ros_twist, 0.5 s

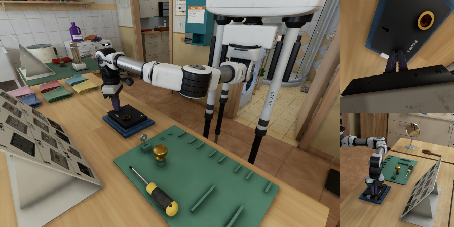R 630 -411 54, 0 0 -100, 86 52 0, 8. Base. Camera 1050 165 435, -70 -48 -52, -56 83 -1

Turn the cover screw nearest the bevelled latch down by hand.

twist: {linear: {x: -0.001, y: -0.001, z: 0.000}, angular: {x: 0.01, y: 0.00, z: -0.01}}
gripper: {position: 0.023}
cmd_vel: {linear: {x: 0.000, y: 0.000}, angular: {z: 0.000}}
